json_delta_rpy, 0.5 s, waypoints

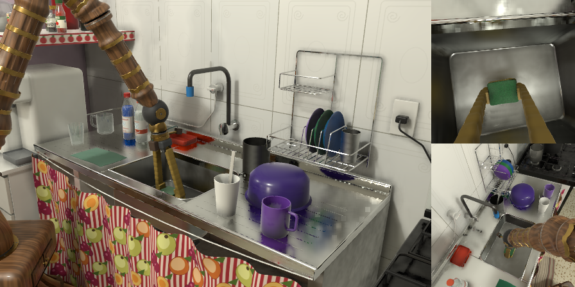R 627 218 51, 14 0 -99, 71 -70 10, 83. Camera 675 -1177 719, 8 94 -32, 100 -9 1

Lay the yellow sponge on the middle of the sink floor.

{"arm": {"position": {"x": 0.0, "y": 0.0, "z": -2.0}, "rotation": {"roll": 0.3, "pitch": 0.4, "yaw": 0.2}, "grip": 0.84}}
